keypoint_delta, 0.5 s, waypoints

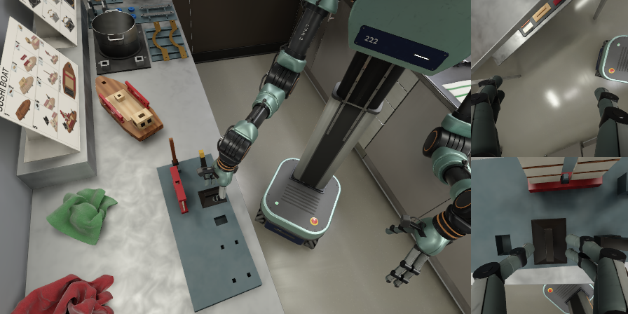R -9 848 434, -24 97 -8, -33 0 94, 44, tips 0 -31 146, 12 31 147, -12 31 147. L 464 716 201, -30 94 -12, 34 23 91, 126, tips 0 75 145, 12 -74 147, -12 -74 147. Base. Camera 926, 6 83 56, 100 -8 0

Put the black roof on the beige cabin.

R500513500495499516506499483t500509500i500490500m500491500 L500500500 B500500500
